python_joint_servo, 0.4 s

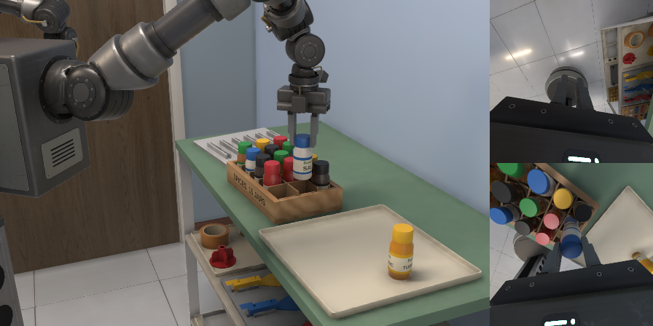R joints -14 130 -10 109 -52 28 121, 378 -577 959, -1 0 -100, -2 -100 0, 36. L joints 116 21 -115 102 -70 21 0, 526 168 931, 0 0 -100, 19 -98 0, 16. Torso joints 640. Base. Camera -790 -868 1375, 87 32 -36, 34 -94 -2
right.servo_j([-0.242, 2.263, -0.178, 1.900, -0.906, 0.490, 2.111])
right.gripper.move(0.036)
left.servo_j([2.030, 0.360, -2.009, 1.778, -1.219, 0.363, 0.007])
left.gripper.move(0.016)
torso.move(0.640)
base.move(0.000, 0.000, 0.000)

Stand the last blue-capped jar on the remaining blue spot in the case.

right.servo_j([-0.345, 2.183, -0.159, 1.916, -0.859, 0.366, 2.128])
right.gripper.move(0.032)
left.servo_j([2.030, 0.361, -2.009, 1.779, -1.219, 0.362, 0.008])
